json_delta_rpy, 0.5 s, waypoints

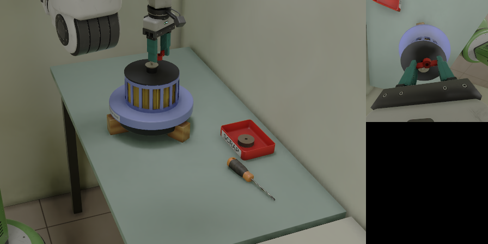R 354 455 280, 0 -1 -100, -37 -93 0, 50. Base. Camera 760 -981 998, -18 82 -54, 97 24 3

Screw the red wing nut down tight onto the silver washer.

{"arm": {"position": {"x": -32.5, "y": 35.6, "z": -22.2}, "rotation": {"roll": 0.3, "pitch": 0.1, "yaw": 26.2}, "grip": 0.41}, "base": {"forward": 0.3, "left": 0.0, "turn_left": 0.0}}
